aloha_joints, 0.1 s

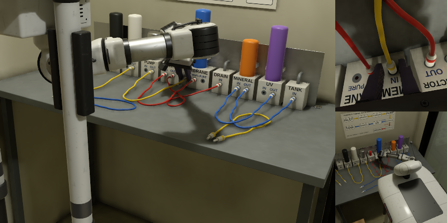R joints 53 99 -96 102 70 -62 56, 866 -21 49, 54 0 -84, -1 100 0, 25. Torso joints 591. Base. Camera -470 -717 479, 81 46 -36, 51 -86 4
[0.931, 1.719, -1.676, 1.787, 1.222, -1.078, 0.980, 0.23, 0.591, 0.000, 0.000, 0.000]

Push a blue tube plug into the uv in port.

[0.933, 1.722, -1.674, 1.791, 1.225, -1.080, 0.982, 0.23, 0.591, 0.000, 0.000, 0.000]
